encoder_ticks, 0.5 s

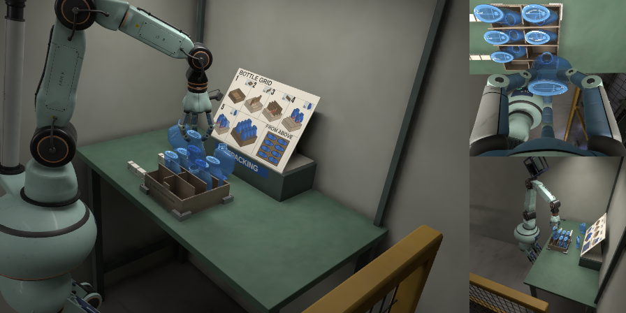R joints 27 -1 109 4 63 92, 352 -169 268, 3 -1 -100, -50 -87 -1, 38, tips 0 -28 146, 21 13 146, -25 14 146. Torso joints 268. Base. Camera -447 -1148 805, 64 64 -43, 74 -67 10
2351,2033,3287,2098,2767,3092,38,0,-28,146,21,13,146,-25,14,146,268,0,0,2048

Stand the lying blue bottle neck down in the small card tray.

2306,2044,3300,2091,2759,3136,23,0,-23,144,15,12,145,-17,9,143,268,0,0,2048
